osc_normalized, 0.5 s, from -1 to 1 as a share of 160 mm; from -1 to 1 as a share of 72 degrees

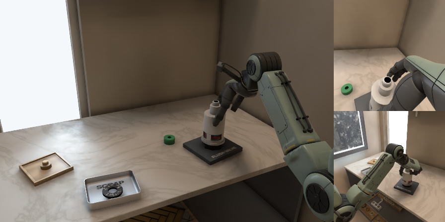R 632 -18 136, 24 33 -91, 81 -59 0, 86, tips 20 2 149, 31 108 151, 8 107 150, -13 49 79. Base. Camera -132 484 550, 84 -35 -41, -38 -92 1

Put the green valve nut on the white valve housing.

[-0.093, -0.137, 0.305, -0.027, 0.015, 0.020, -0.42, -0.005, 0.005, 0.000, 0.000, 0.004, 0.000, 0.000, 0.004, -0.006, 0.000, -0.006, -0.001, 0.000, 0.000, 0.000]
